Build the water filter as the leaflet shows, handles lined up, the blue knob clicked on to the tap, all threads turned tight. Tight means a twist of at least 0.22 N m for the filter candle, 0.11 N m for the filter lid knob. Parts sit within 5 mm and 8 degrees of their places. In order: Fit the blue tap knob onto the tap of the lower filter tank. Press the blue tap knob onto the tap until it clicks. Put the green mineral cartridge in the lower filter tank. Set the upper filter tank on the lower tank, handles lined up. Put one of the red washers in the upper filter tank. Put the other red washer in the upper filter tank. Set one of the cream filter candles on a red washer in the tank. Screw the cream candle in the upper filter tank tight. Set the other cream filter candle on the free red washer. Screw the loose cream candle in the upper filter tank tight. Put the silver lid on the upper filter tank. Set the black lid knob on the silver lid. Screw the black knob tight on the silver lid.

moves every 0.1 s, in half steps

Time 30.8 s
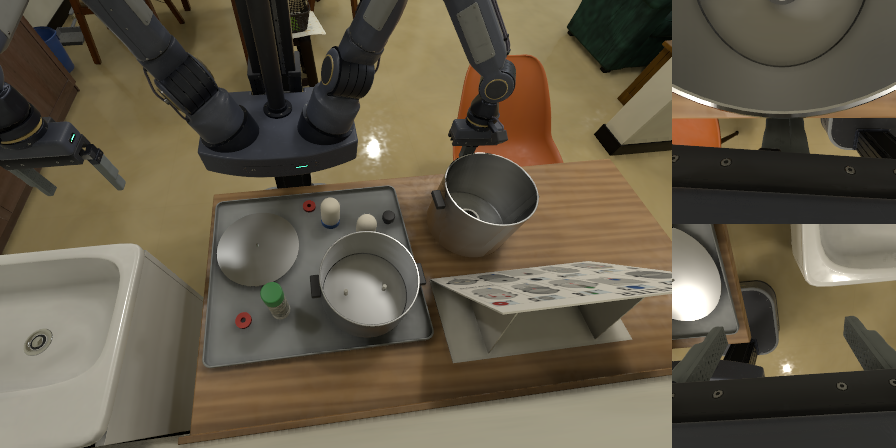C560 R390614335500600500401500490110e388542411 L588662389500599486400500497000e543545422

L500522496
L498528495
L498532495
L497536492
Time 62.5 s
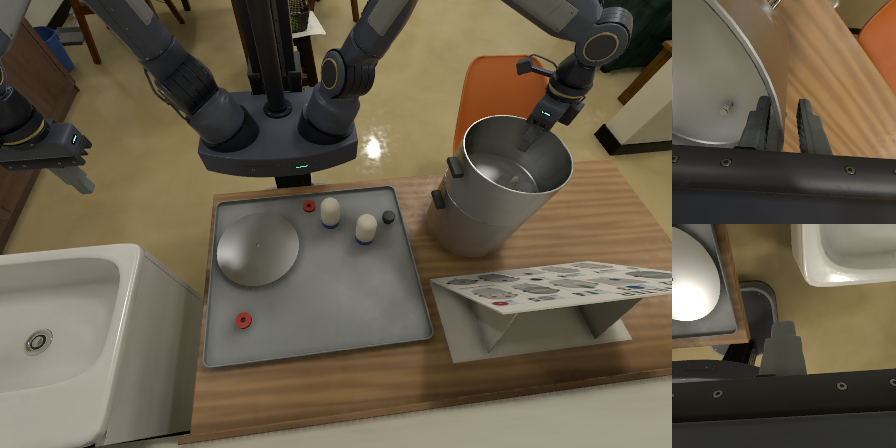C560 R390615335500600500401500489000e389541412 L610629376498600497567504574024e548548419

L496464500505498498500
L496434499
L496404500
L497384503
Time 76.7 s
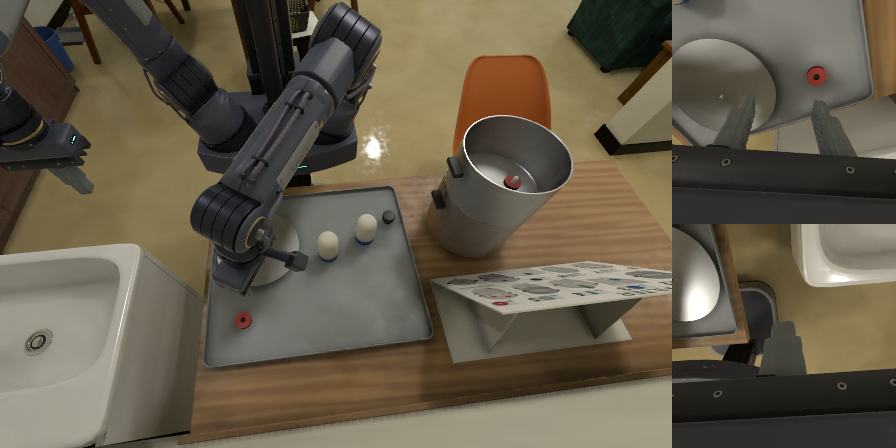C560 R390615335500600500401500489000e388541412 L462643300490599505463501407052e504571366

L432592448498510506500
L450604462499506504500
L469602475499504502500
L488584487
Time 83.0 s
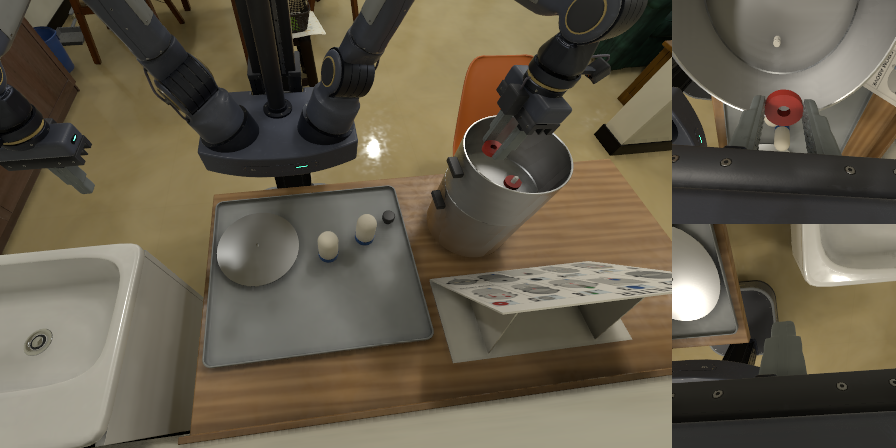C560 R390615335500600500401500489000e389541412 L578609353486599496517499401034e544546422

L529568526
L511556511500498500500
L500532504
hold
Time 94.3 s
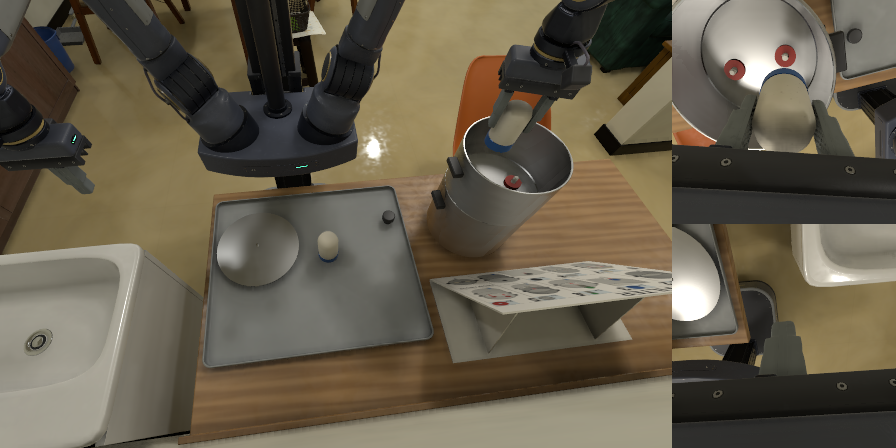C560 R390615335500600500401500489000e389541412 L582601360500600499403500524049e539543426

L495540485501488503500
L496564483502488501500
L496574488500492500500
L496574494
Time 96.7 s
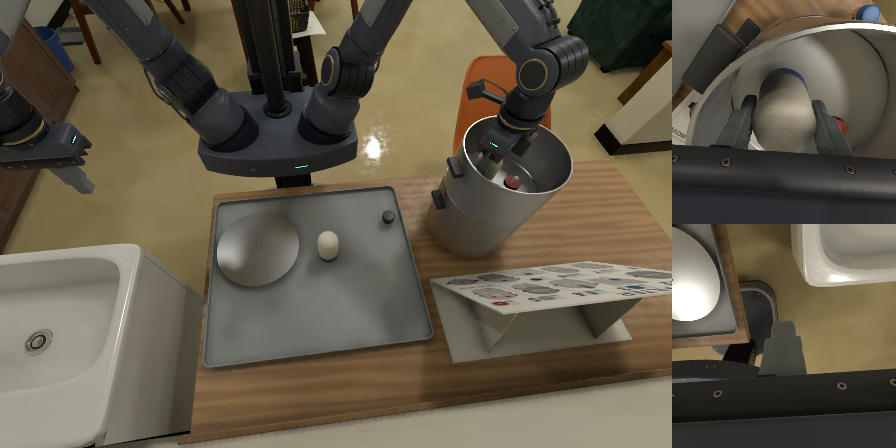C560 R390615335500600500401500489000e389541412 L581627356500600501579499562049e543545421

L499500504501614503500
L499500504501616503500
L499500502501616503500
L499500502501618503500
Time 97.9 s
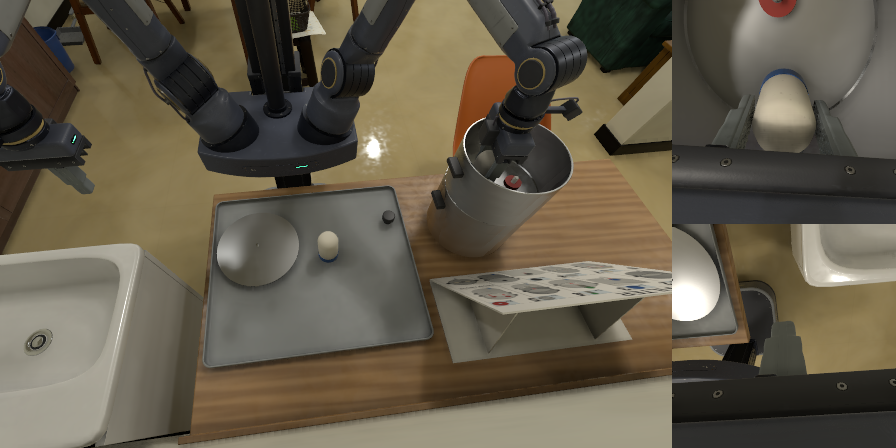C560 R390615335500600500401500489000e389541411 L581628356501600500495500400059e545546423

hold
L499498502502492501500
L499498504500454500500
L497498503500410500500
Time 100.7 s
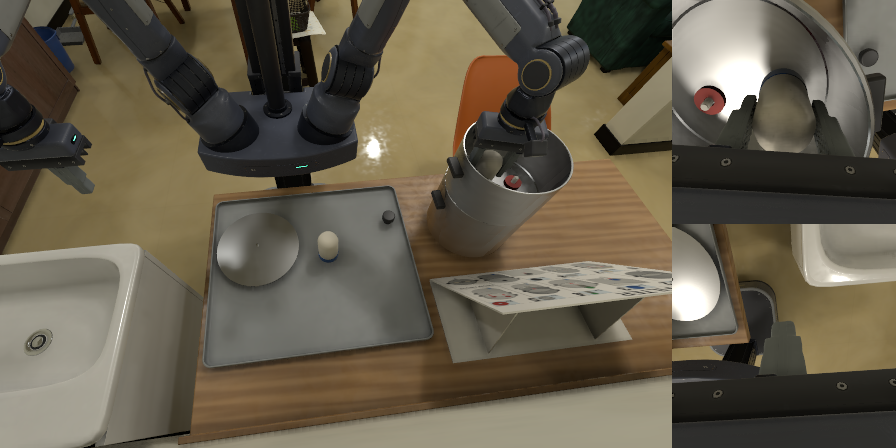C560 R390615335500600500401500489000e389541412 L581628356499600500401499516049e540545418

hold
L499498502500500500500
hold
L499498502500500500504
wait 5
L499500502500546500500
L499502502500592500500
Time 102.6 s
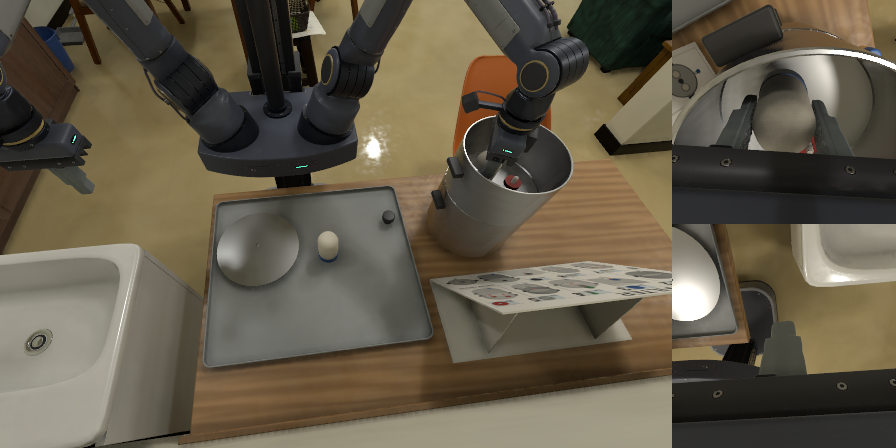C560 R390615335500600500401500489000e389541411 L581628356500600501545499589049e543545420

L499502502499616502500
L499502502499618502500
L499502502499616502500
L499502502499616502500
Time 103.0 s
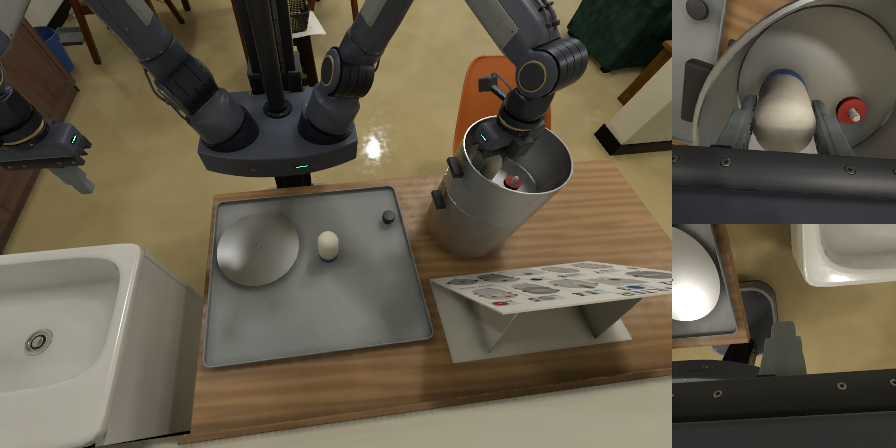C560 R390615335500600500401500489000e389541411 L581628356500600501597499526049e544546420

L499502502499618502500
L499502502499618502500
L499502502499616504500
L499502502499614504500
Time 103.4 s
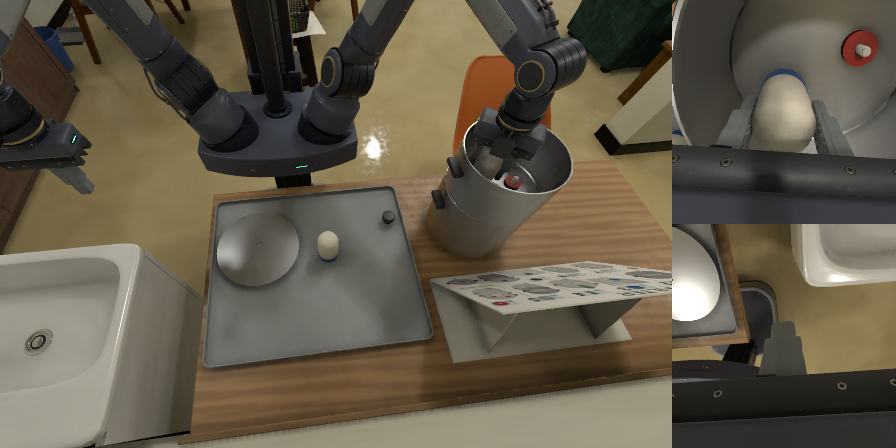C560 R390615335500600500401500489000e389541411 L581628356501600501583500445049e545546421

L499502502499616502500
L499502502499616502500
L499502502501618503500
L499502502501608503510
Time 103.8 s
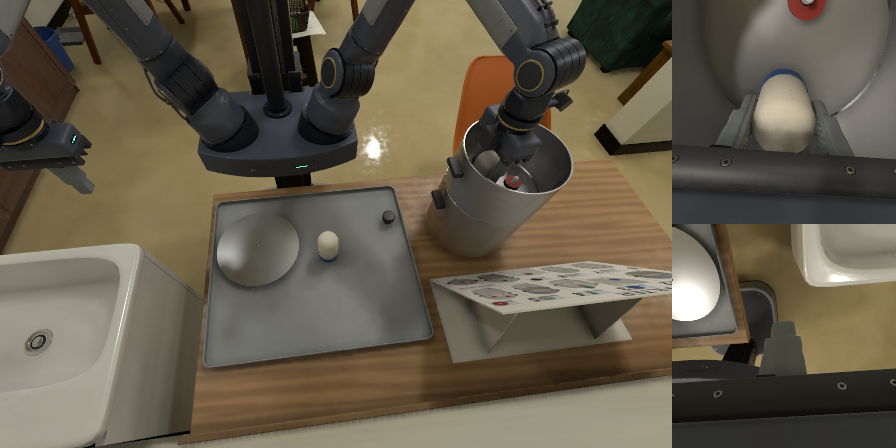C560 R390615335500600500401500489000e389541411 L581628356501600500516500401049e545546422

L499502502501570503500
L499500502501528503500
hold
hold
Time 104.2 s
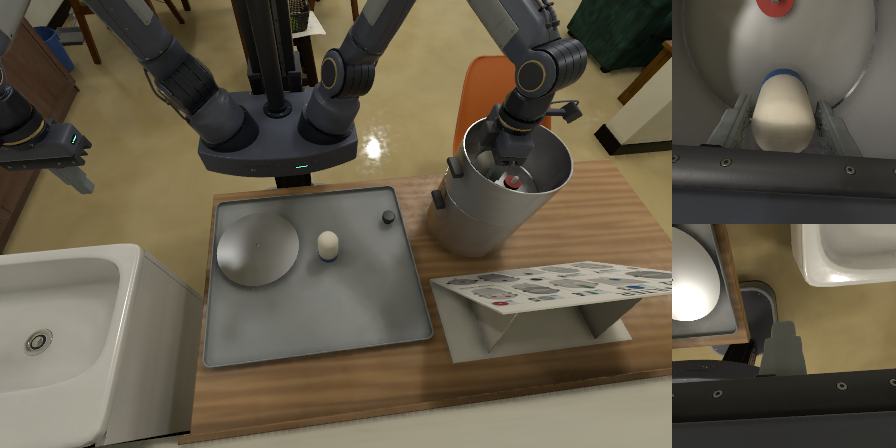C560 R390615335500600500401500489000e389541411 L581628356500600500494500400059e546546422

L499500504
L499498504500492500500
L499498504500454500500
L499498502500412500500
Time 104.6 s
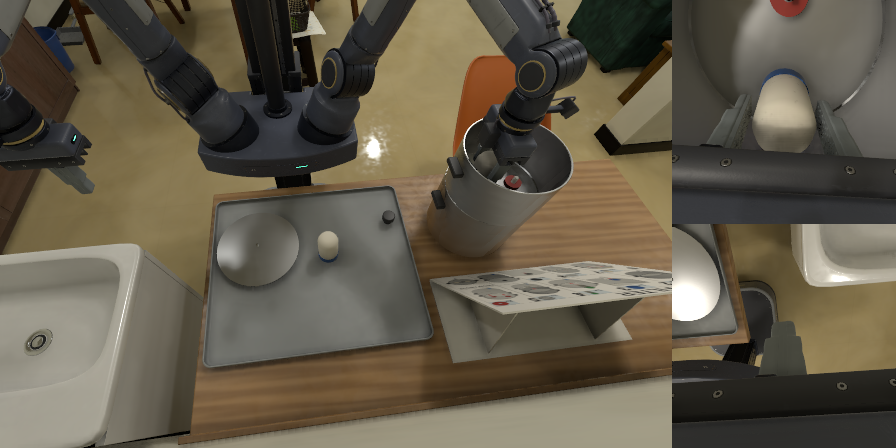C560 R390615335500600500401500489000e389541412 L581628356500600500516500401059e546546422

L499498502500388500500
L499498502501384498500
L499500504501384498500
L499500504500382500500
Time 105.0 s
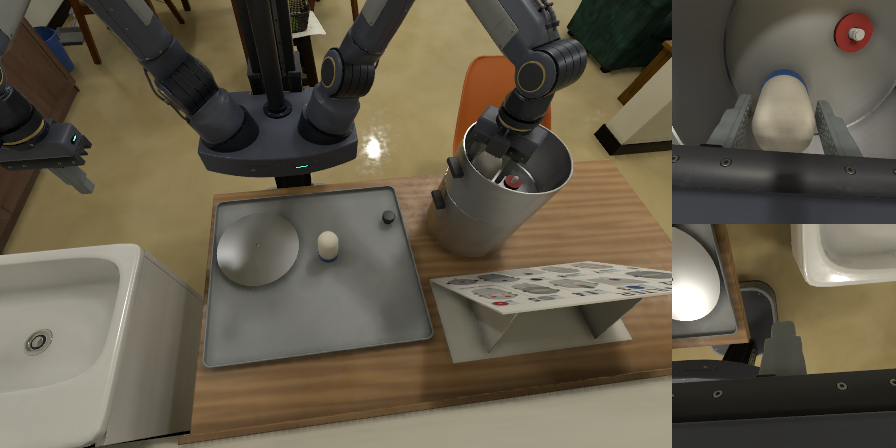C560 R390615335500600500401500489000e389541412 L581629356500600500583500445059e545546422

L499498502500382500500
L499498502502384501500
L497498501502382501500
L497498501501384498500
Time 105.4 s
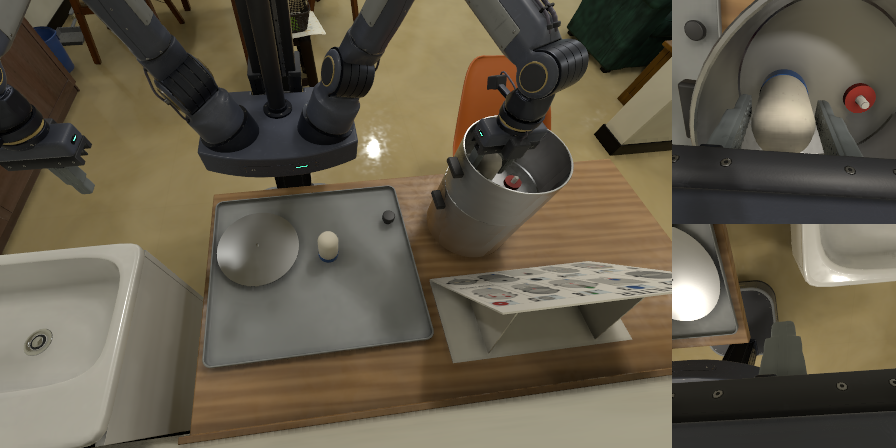C560 R390615335500600500401500489000e389541412 L581628356499600501597500526059e544546421

L499498502501384498500
L499498504500382500500
L499498502500384500500
L499498502501384498500
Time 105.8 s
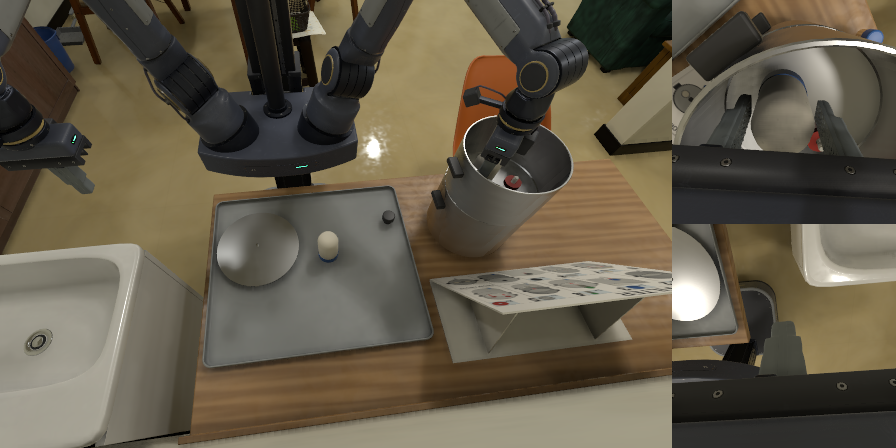C560 R390615335500600500401500489000e389541412 L581628356499600501545500589059e543545420

L497498501501386498500
L497498501500384500500
L499498502500382500500
L499500502500382500500
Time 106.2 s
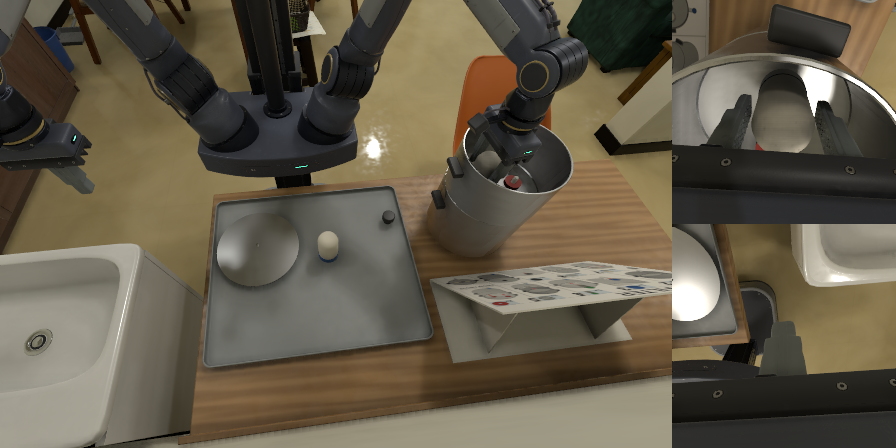C560 R390615335500600500401500489000e389541412 L581628356499600500464499593059e542545419

L499500502500384500500
L499498502500384500500
L499498502501382498500
L500498500501392498483
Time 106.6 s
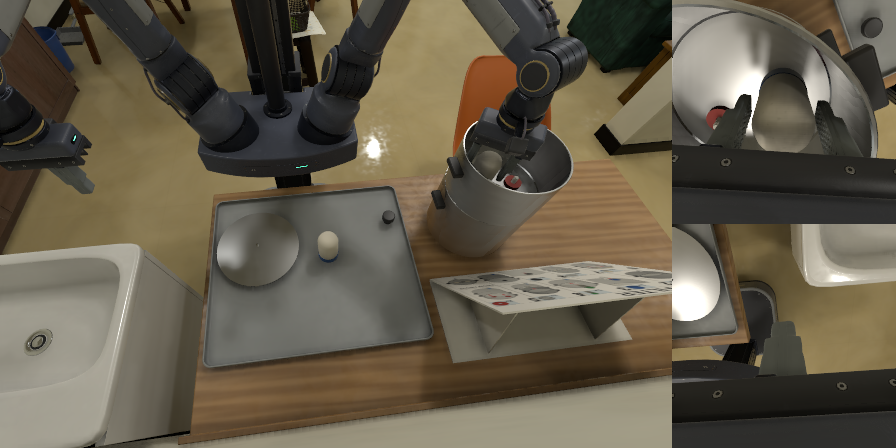C560 R390615335500600500401500489000e389541412 L581628356499600500407500537059e541545419

L499498502500430500500
L499498502500472500500
hold
L499500502500500500500
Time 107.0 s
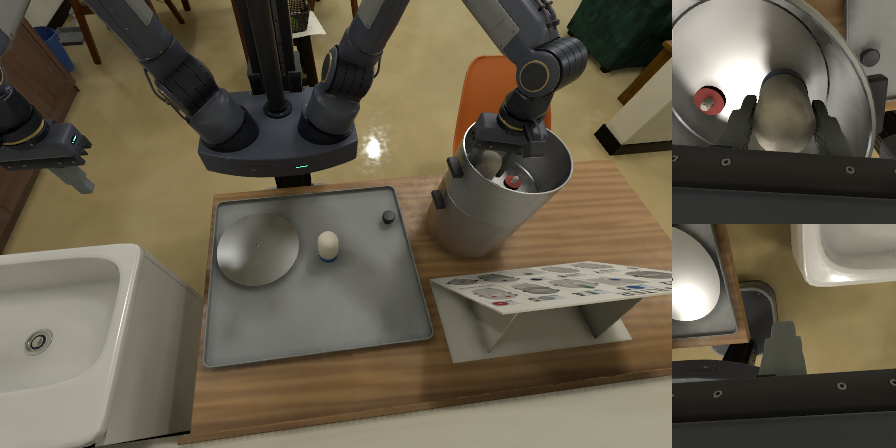C560 R390615335500600500401500489000e389541412 L581628356500600500401500516049e540545419

hold
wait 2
L499500502500546500500
L499502502499592502500
L499502502499616502500
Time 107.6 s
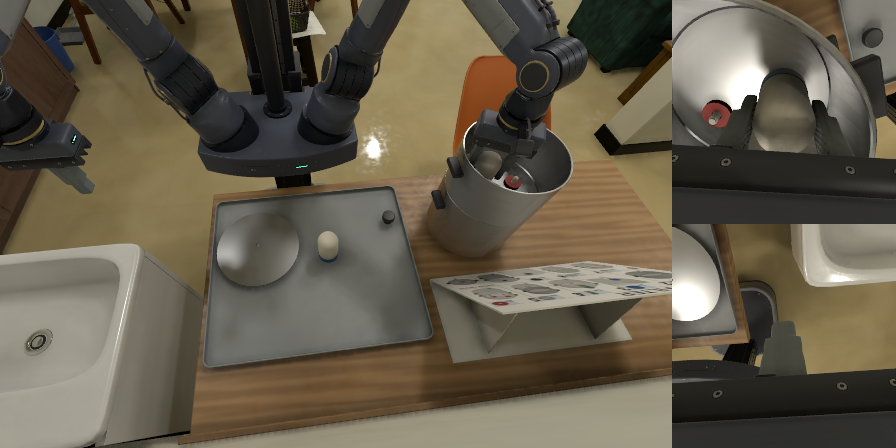C560 R390615335500600500401500489000e389541412 L581628356499600500411500546049e541545419

L499502504499616502500
L499502504499618502500
L499502504499616502500
L499502504499616502500
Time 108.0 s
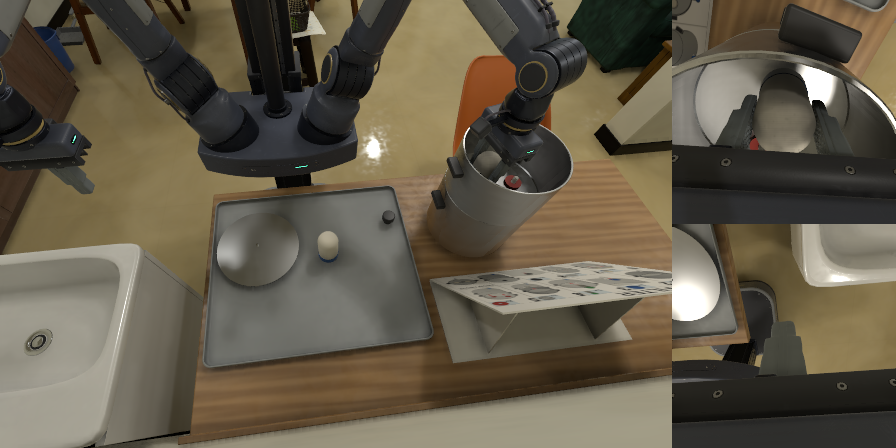C560 R390615335500600500401500489000e389541412 L581628356500600500475500597049e542545419

L499502504499616502500
L499502504499618502500
L499502504501616503500
L499502504501616503500
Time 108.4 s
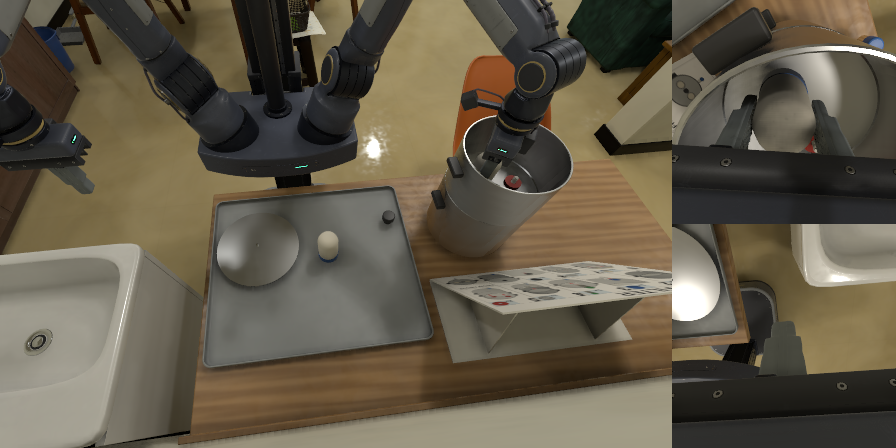C560 R390615335500600500401500489000e389541412 L581628356500600501556499583049e543545420

L499502504501614503500
L499502504501614503500
L499502504501618503500
L499502504501618503500
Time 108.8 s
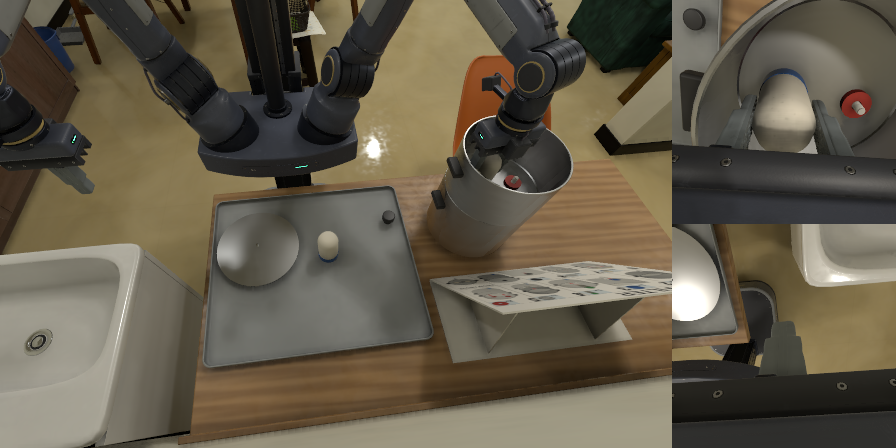C560 R390615335500600500401500489000e389541412 L581628356501600501599499515049e544546421

L499502504501616503500
L499502504501618503500
L499502504501618503500
L499502504501616503500
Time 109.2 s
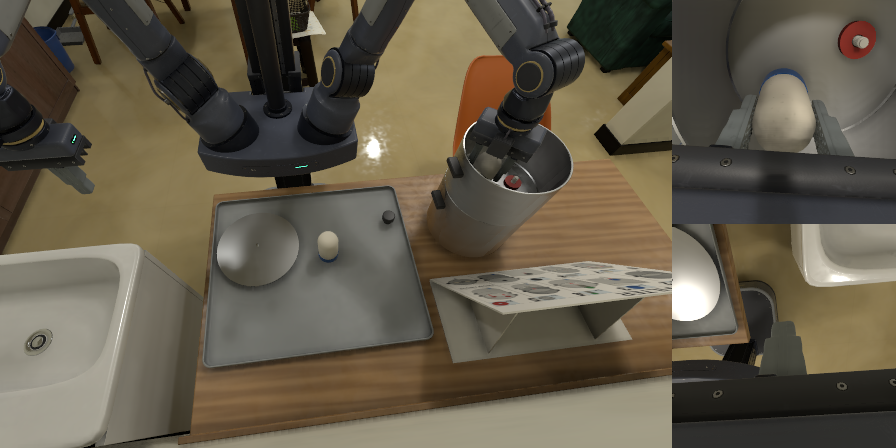C560 R390615335500600500401500489000e389541412 L581629356501600500577499436049e545546422

L499502502501616503500
L499502502501618503500
L499502502501608503510
L499502504501570503500
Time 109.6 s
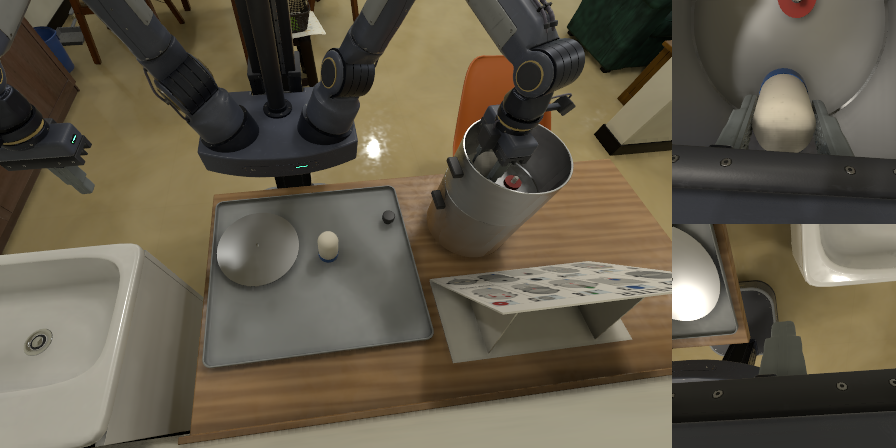C560 R390615335500600500401500489000e389541412 L581629356501600499506499400049e546546422

L499502504502528501500
hold
L499498502500492500500
L501498503500452500500
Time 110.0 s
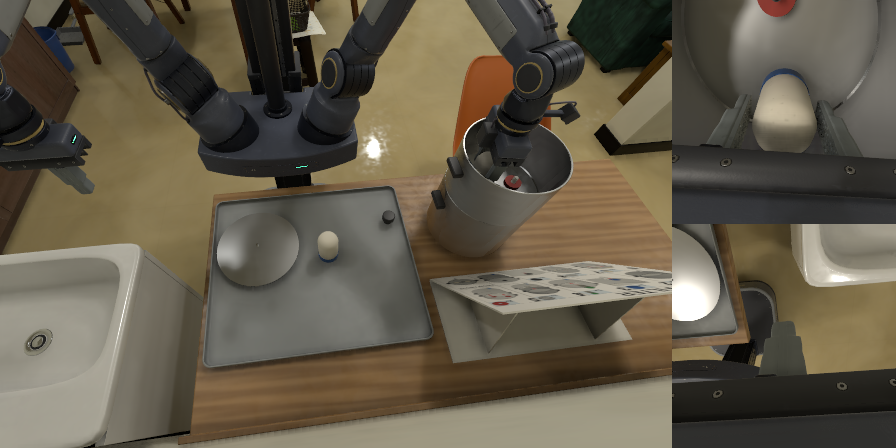C560 R390615335500600500401500489000e389541412 L581629356500600500496500400059e546546422

L501498503500410500500
L499498502500388500500
L497498501500384500500
L499498504500384500500
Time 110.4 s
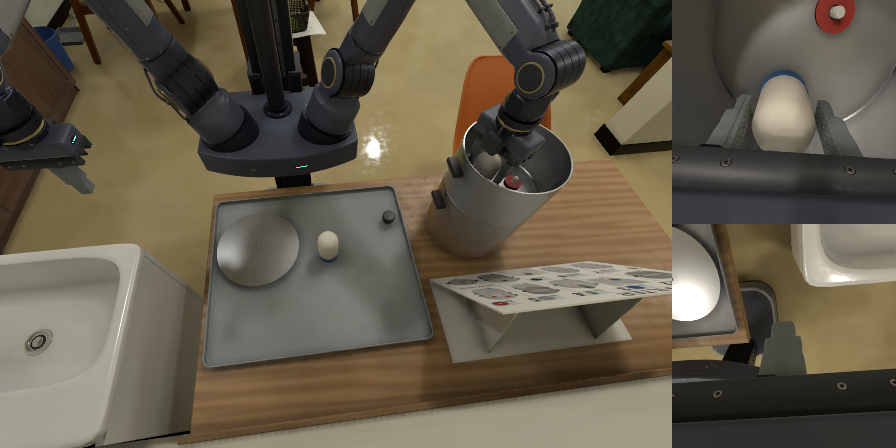C560 R390615335500600500401500489000e389541412 L581629356500600500562500422059e545546422

L499498504500382500500
L499498502502382501500
L497498501502384501500
L497500501501382498500
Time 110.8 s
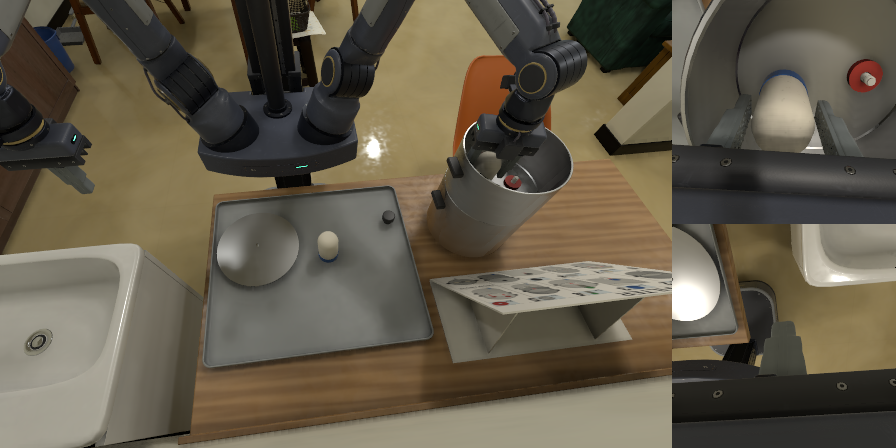C560 R390615335500600500401500489000e389541412 L581629356499600501600501495059e544546421

L499498504501384498500
L499498504500384500500
L499498502500386500500
L498498499500384500500
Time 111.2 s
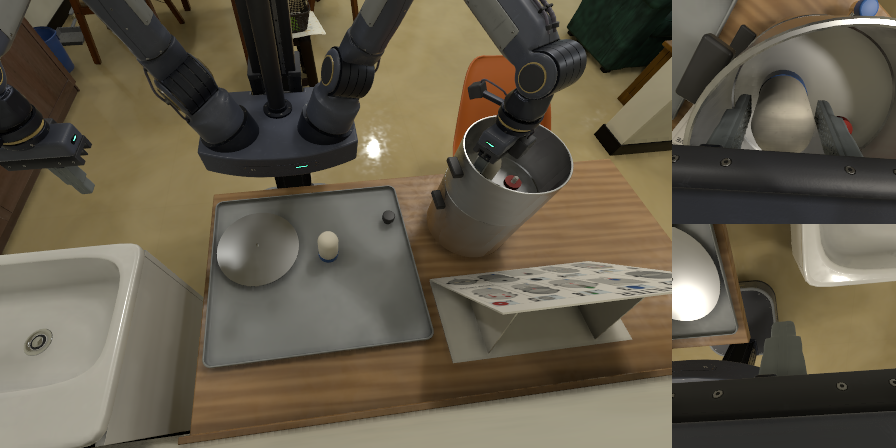C560 R390615335500600500401500489000e389541412 L581629356499600501571500571059e543546420

L499498502501384498500
L499498502501382498500
L499500502500384500500
L499500502500384500500
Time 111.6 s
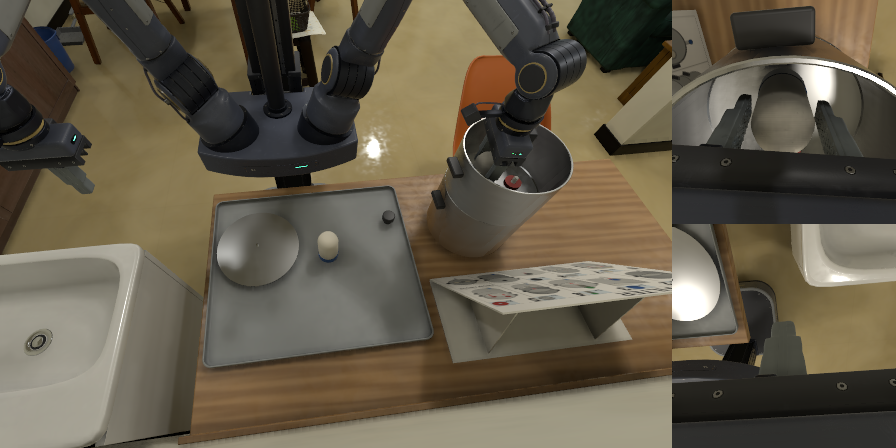C560 R390615335500600500401500489000e389541412 L581629356499600501495499600059e542545419

L497498501500384500500
L497498501500384500500
L499498502500382500500
L501498503502382501500
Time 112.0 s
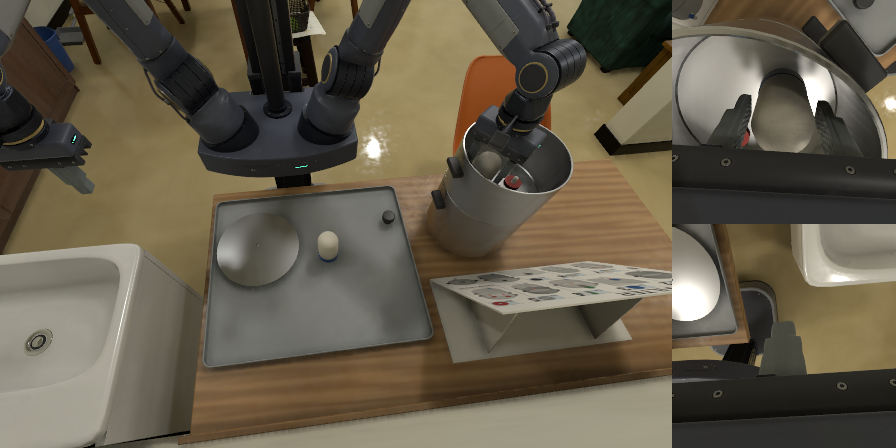C560 R390615335500600500401500489000e389541412 L581629356499600500423499563059e541545419

L500498500502390501483
L500500500501432498500
L499500502501472498500
L499498504
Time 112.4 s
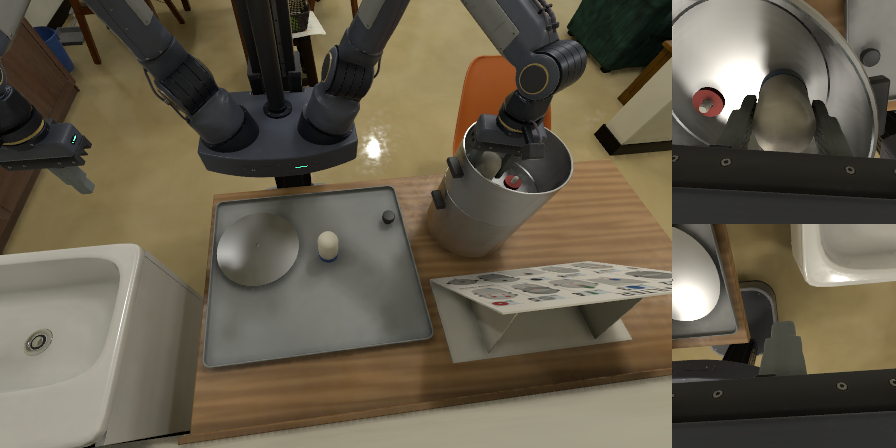C560 R390615335500600500401500489000e389541412 L581629356499600500401499516050e540545418

hold
hold
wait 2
L499500504500546500500
L499500504499594502500
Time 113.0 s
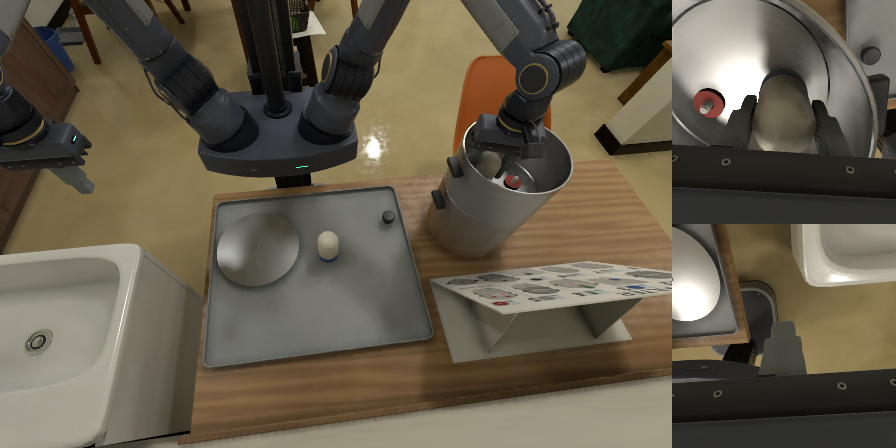C560 R390615335500600500401500489000e389541412 L581629356499600500404499526049e541545418

L499502504499616502500
L499502504499616502500
L499502504499618502500
L499502504499616502500
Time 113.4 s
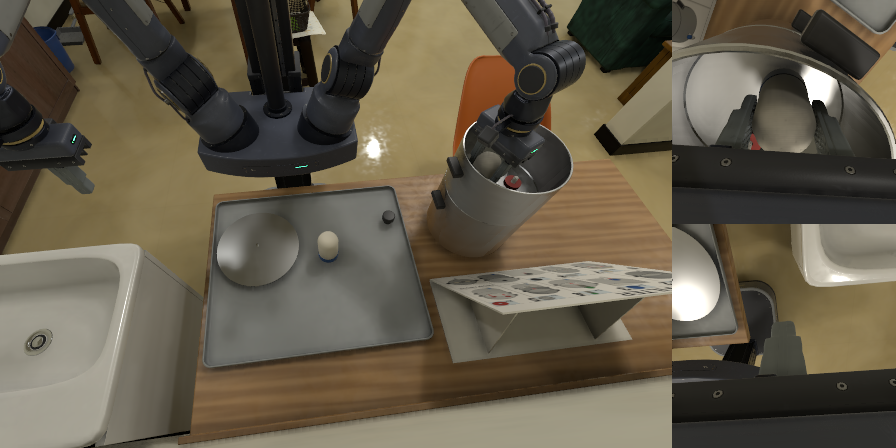C560 R390615335500600500401500489000e389541412 L581629356500600501456499590049e542545419

L499502504499616504500
L499502504499616504500
L499504504499618502500
L499504502499616502500
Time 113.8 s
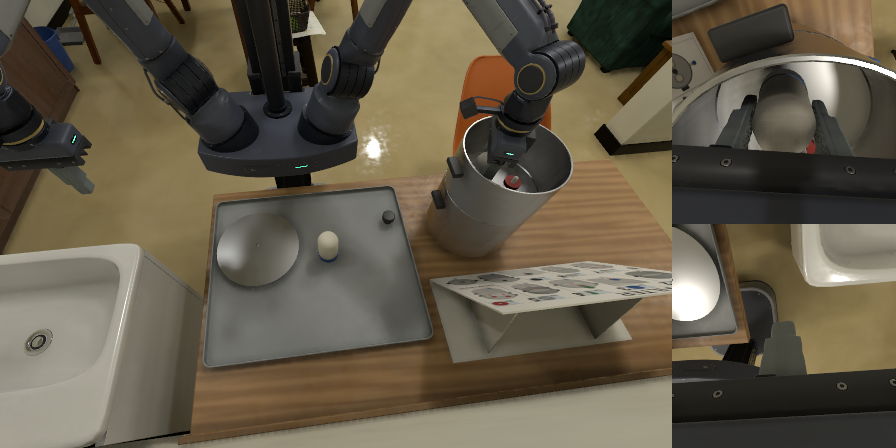C560 R390615335500600500401500489000e389541412 L581629356500600501537499593049e543545420

L499504502499614502500
L499504502499618502500
L499504502499616502500
L499504502499616502500
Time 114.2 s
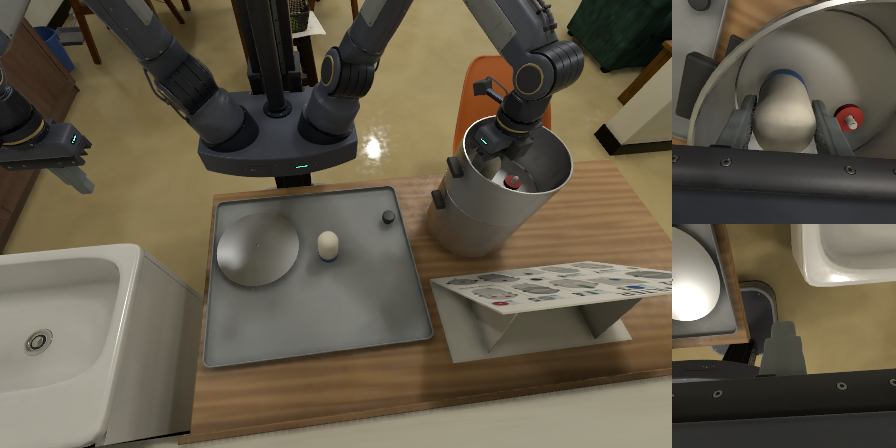C560 R390615335500600500401500489000e389541411 L581629356501600501594499535049e544546421

L499504502501616503500
L499506502501616503500
L499506502501614503500
L499506502501616503500
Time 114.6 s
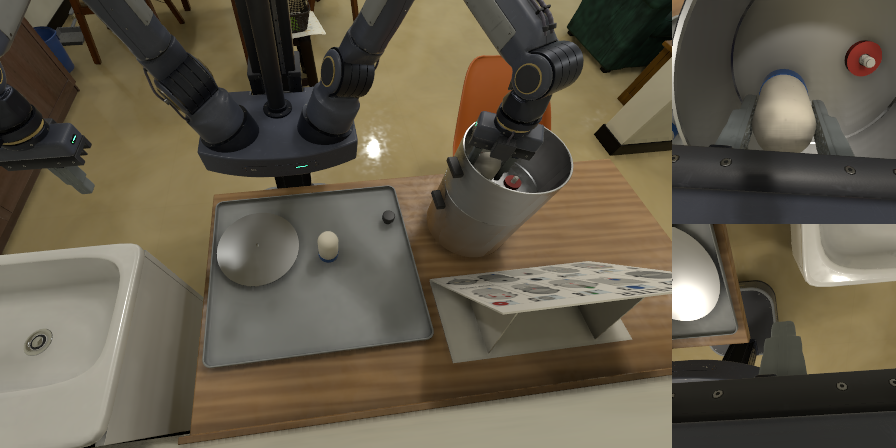C560 R390615335500600500401500489000e389541411 L581629356501600500589499454049e545546421

L499506502501616503500
L499506502501618503500
L499506502501616503500
L499506502501614503500
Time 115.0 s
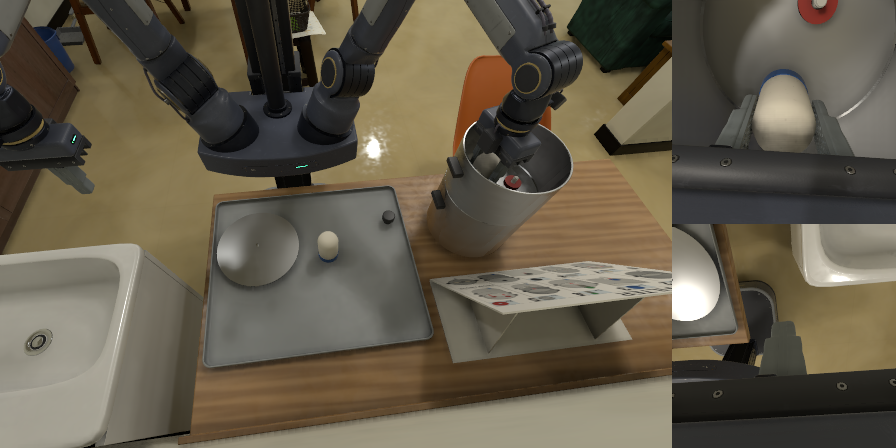C560 R390615335500600500401500489000e389541411 L581629356501600500526499403049e545546422

L499506502501598503500
L499506504501580503500
L499506504501560503500
L499506504501548503500
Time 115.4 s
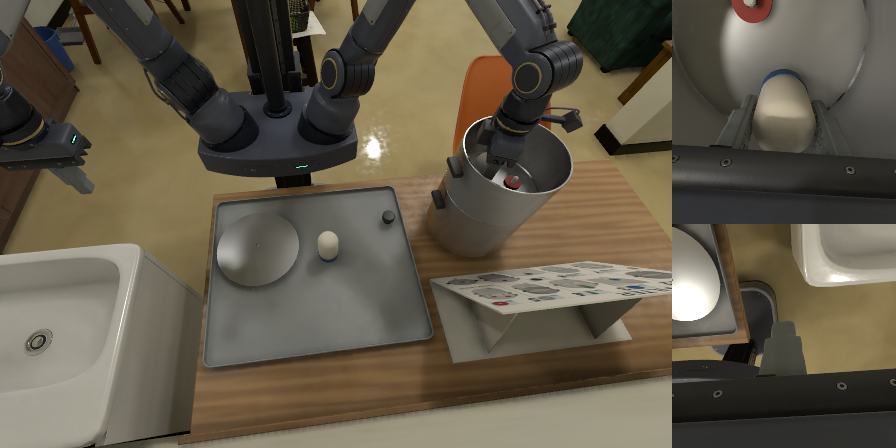C560 R390615335500600500401500489000e389541411 L581630356501600499466499406049e546546423

L499506504501538503500
L499506504501532503500
L499506504501524503500
L499506504501516503500
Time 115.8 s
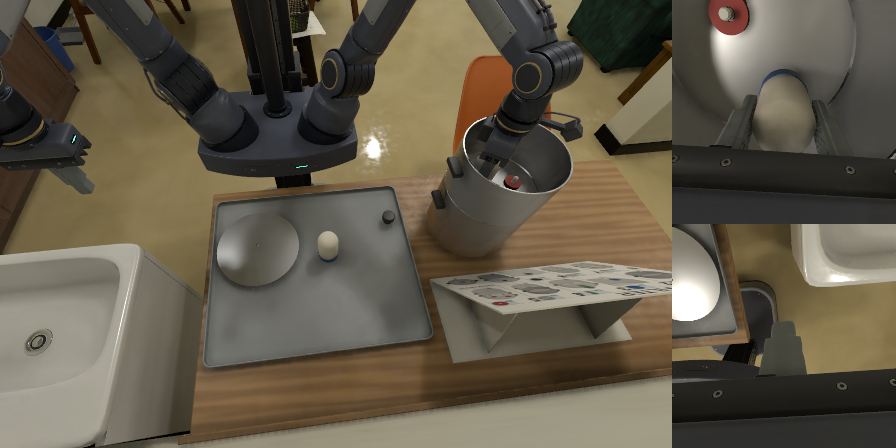C560 R390615335500600500401500489000e389541411 L581630356501600499445499416049e546547423

hold
L499506504502504501500
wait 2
L499502504
L499498504502502501512
hold
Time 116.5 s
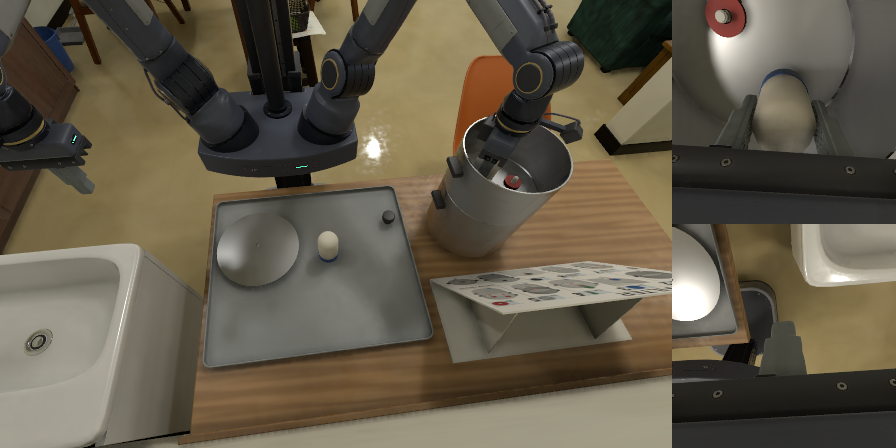C560 R390615335500600500401500489000e389541412 L581630356500600499443500418049e546547423

hold
hold
hold
hold
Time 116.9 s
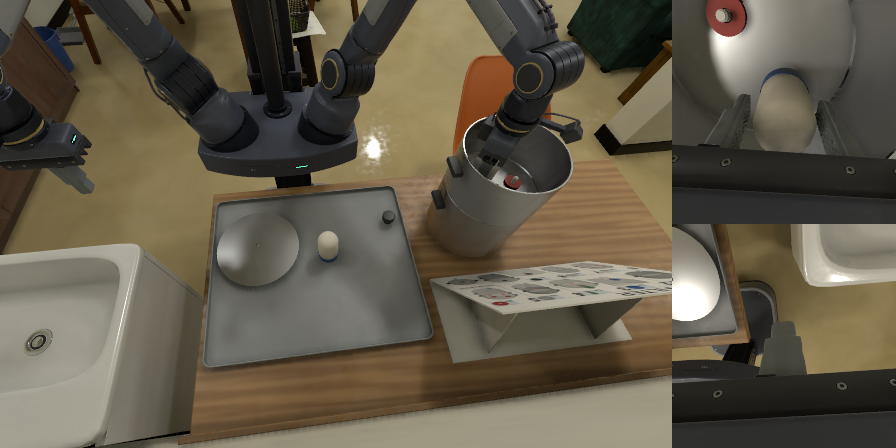C560 R390615335500600500401500489000e389541412 L581629356500600500442500418061e546547423

L500494500
L499474502
L499448502
L499416502
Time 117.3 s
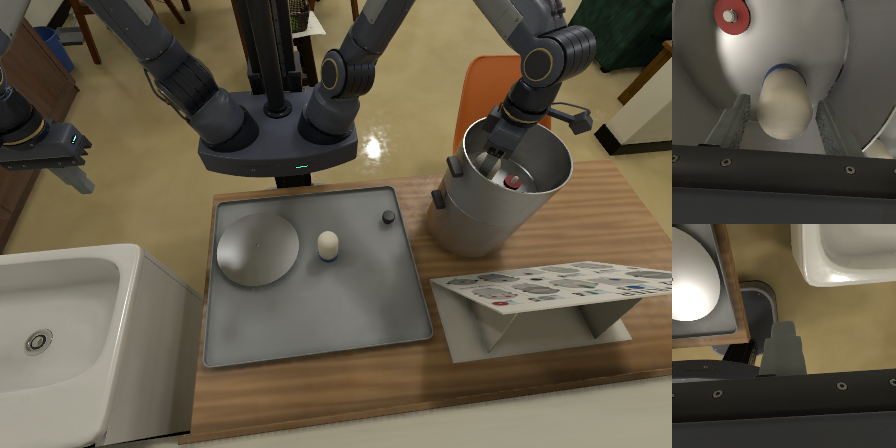C560 R390615335500600500401500489000e389541412 L581622356500600500442500418061e546546424

L491400501500496500500
L458412492500478500500
L423440483500458500503
L396478475500444500500
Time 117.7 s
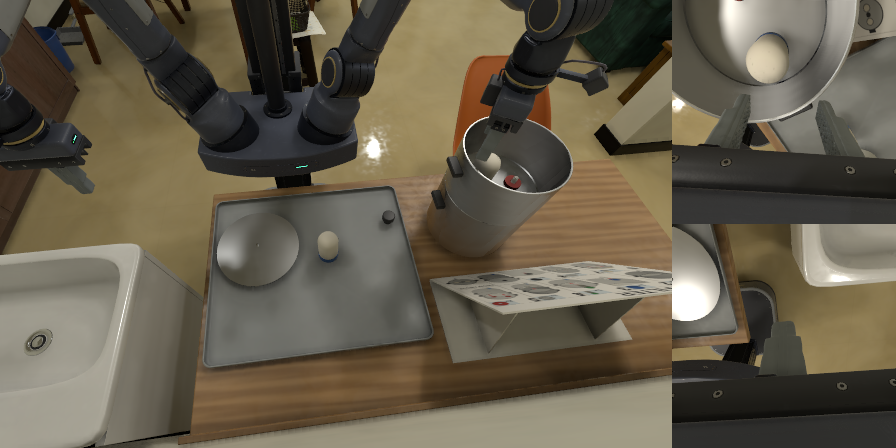C560 R390615335500600500401500489000e389541412 L571606354500600500460500408061e543545427

L387512471500440500505
L380534471500436500500
L384542473500436500500
L384546473500436500500
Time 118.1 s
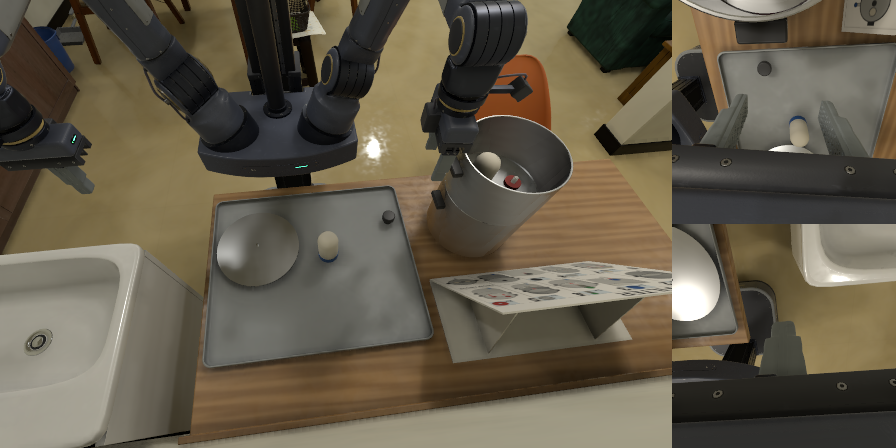C560 R390615335500600500401500489000e389541412 L546613347501600500504500400066e542544426

L387546471499436502500
L385546471499436502500
L387546471499436502504
L386548473500438500500
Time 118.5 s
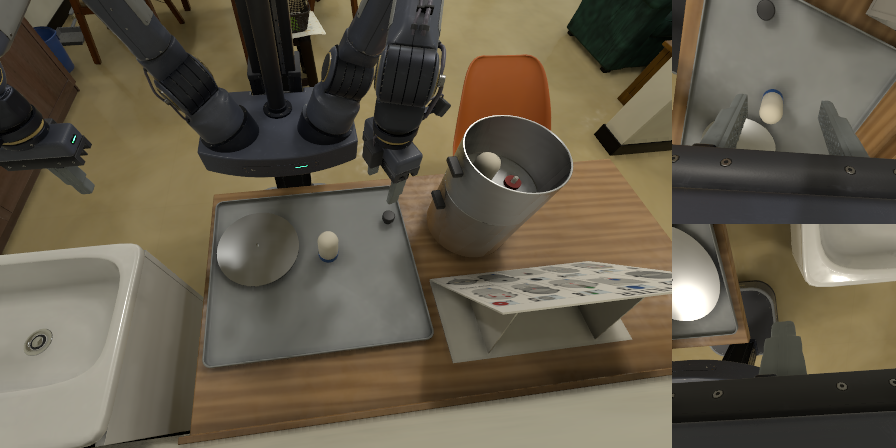C560 R390615335500600500401500489000e389541412 L522623341500600500547500412066e540545417

L388554474500438500505
L396564475499442502500
L406576477499446502500
L434584483497460501500
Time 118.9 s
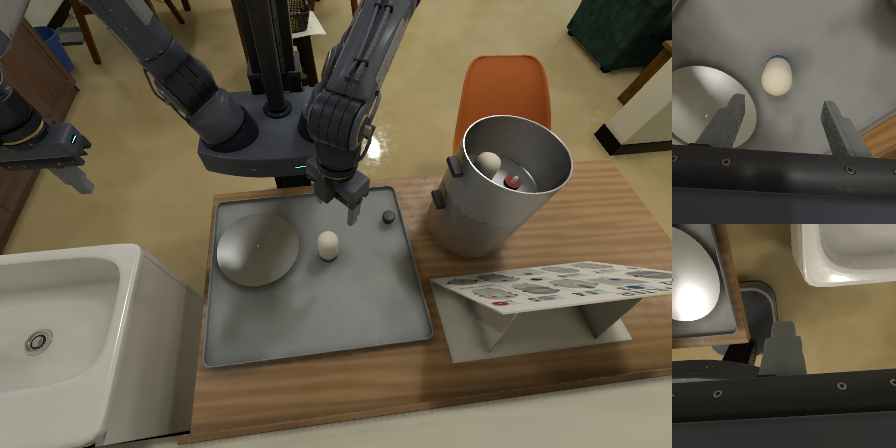C560 R390615335500600500401500489000e389541412 L501638336500600500577500437071e534547402

L461588491498476499500
L482578497
L496560500499496502500
L502530501
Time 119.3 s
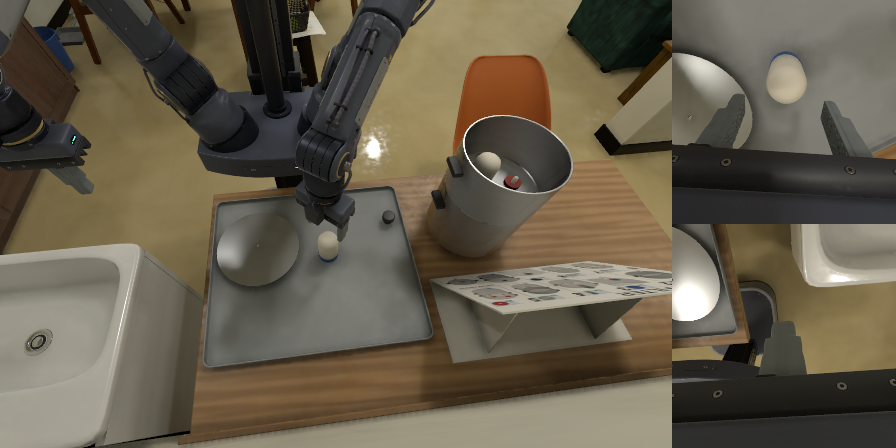C560 R390615335500600500401500489000e388541412 L498653335500600500582500443071e530551392

hold
hold
L501498503
L501502503
L502520501
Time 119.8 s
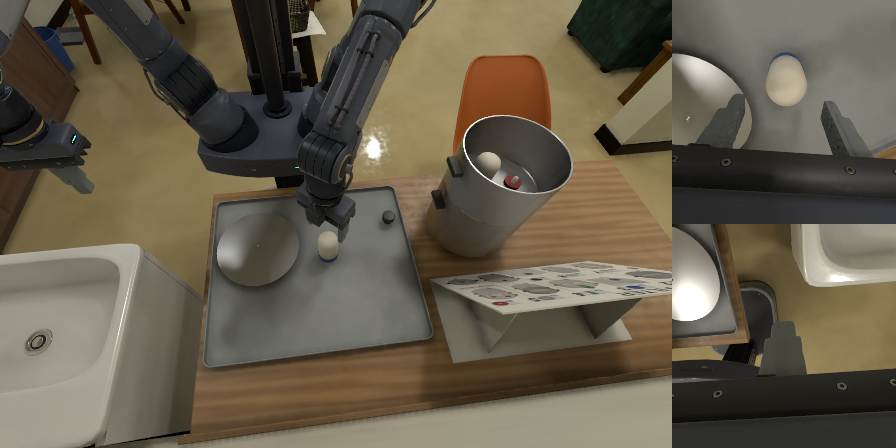C560 R390615335500600500401500489000e388541412 L498653335500600500582500443071e530551392

L502540501
L502554501
L504558501
L503558503
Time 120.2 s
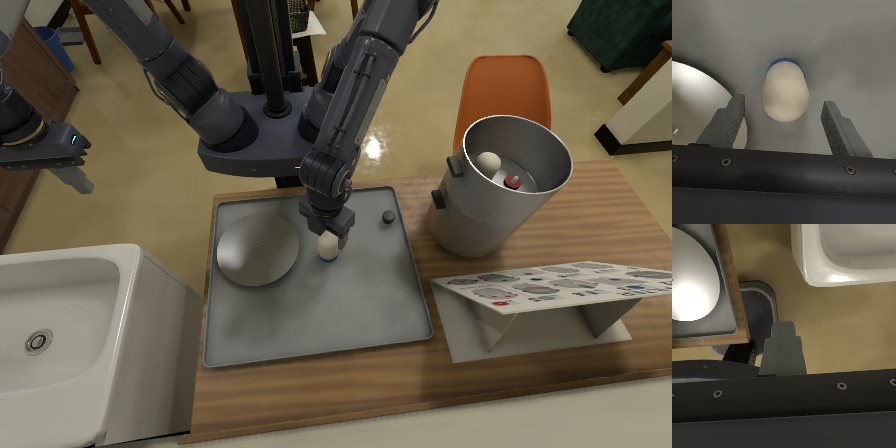C560 R390615335500600500401500489000e389541412 L498663334500600500582500443071e529554386

L501554503
L499544502
L499530502
L501516503
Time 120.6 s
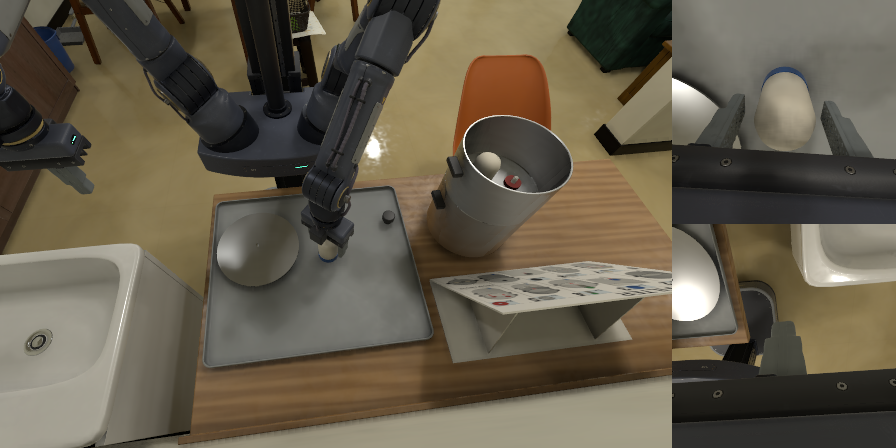C560 R390615335500600500401500489000e388541412 L498673334500600500582500443071e528558381

hold
hold
L499498502501500498471
hold
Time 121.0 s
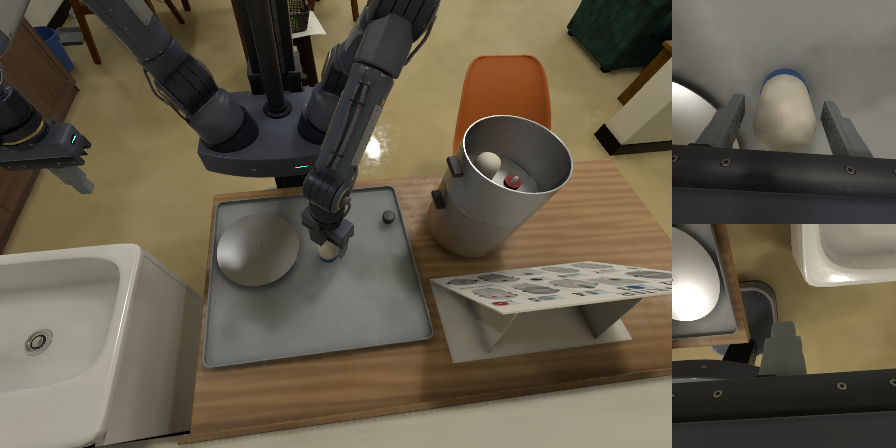C560 R390615335500600500401500489000e388541412 L498674335500600500582500443071e527558380

hold
hold
hold
hold
hold
